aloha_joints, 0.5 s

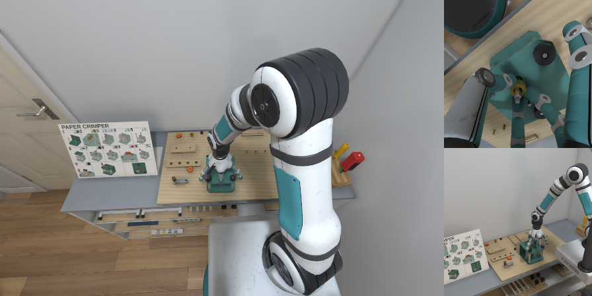R joints -25 23 128 -1 28 26, 427 171 155, 1 -1 -100, 100 0 1, 19, tips 0 -17 146, 89 -29 145, 11 14 146, -11 14 146, -89 -29 146. Torso joints 768. Base. Camera 15 185 905, 59 -3 -81, -5 -100 0
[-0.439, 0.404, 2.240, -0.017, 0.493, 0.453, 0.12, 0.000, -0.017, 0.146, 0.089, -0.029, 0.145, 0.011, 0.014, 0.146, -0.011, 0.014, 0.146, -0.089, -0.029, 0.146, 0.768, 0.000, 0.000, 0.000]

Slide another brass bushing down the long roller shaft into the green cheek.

[-0.439, 0.418, 2.240, -0.017, 0.478, 0.452, 0.02, 0.000, -0.009, 0.142, 0.090, -0.029, 0.145, 0.006, 0.007, 0.142, -0.006, 0.008, 0.143, -0.089, -0.029, 0.146, 0.768, 0.000, 0.000, 0.000]
